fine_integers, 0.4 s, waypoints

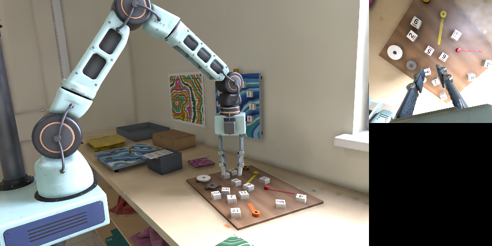R 515 -96 90, 0 0 -100, 68 -73 0, 37. Base. Camera -50 -698 404, 54 82 -18, 83 -55 -7
51503,-9641,9003,-29198,-11538,-3,3742,0,0,0

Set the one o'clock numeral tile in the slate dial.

48752,-9617,7290,-29308,-11278,-23,3743,-6,19,0
